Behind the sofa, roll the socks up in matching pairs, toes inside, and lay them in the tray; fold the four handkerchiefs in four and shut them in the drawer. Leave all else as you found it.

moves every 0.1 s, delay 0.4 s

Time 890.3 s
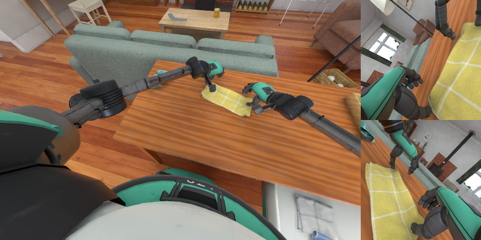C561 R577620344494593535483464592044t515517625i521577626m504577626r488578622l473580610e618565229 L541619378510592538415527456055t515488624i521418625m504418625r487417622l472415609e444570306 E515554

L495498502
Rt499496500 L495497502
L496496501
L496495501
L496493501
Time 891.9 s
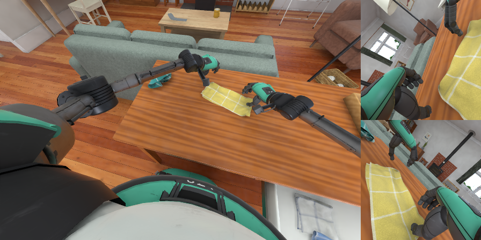C561 R577620344494593535483464592045t515516624i521577626m504577626r488578622l473580610e618565229 L534614380510592538415527456055t515488624i521418625m504418625r487417622l472415609e438567307 E515554

R499480491499490500500t500503500 L476491487492516504500e483485501
R498480484498486500500 L476493487492516504500
R497480479497484500500t500501500 L477494488493516504500
R497482479497485500500 L479496489493516504500
R495484482498484499500e506479494 L481497490493515505500
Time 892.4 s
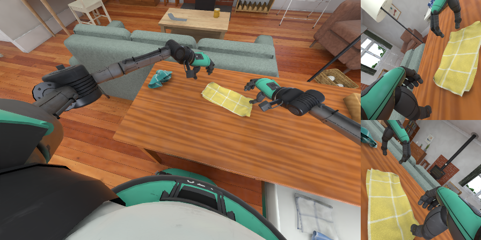C561 R577613343492594534478465591047t515515625i521577626m504577626r488578622l473580610e620561229 L524609374512596524406518473055t515488624i521418625m504418625r487417622l472415609e428560308 E515554

R493486485497483499500 L483499492494514505500
R490487488497483498500 L485500493495514504500
R486489489497482498500 L486501493495514504500
R483490492497482499500 L487502495495513505500
R484491494497484499500 L489503496495512505500
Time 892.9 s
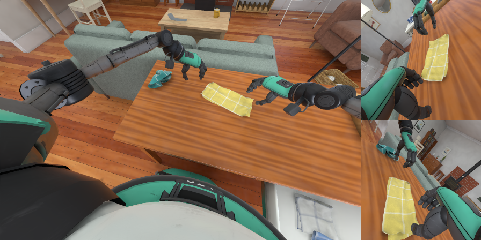C561 R575604333485595527452470582045t515516625i521577626m504577626r488578622l473580610e625547225 L512607368509599509400509499055t515488624i521418625m504418625r487417622l472415609e424557308 E515554

R490495496498490499500 L494502498497508503500
R496498498
hold
hold
B500500499
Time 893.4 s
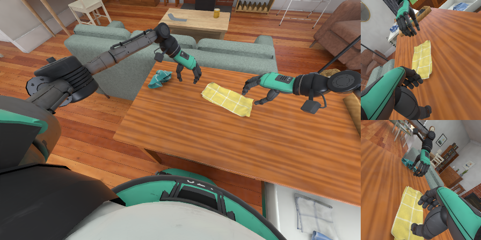C561 R567599328482597517429475566045t515516625i521577626m504577626r488578622l473580610e625547227 L506608365502600500402502521055t515488624i521418625m504418625r487417622l472415609e428556310 E515554

B499499490
B498497474
B498495457
B497493445
B496492437
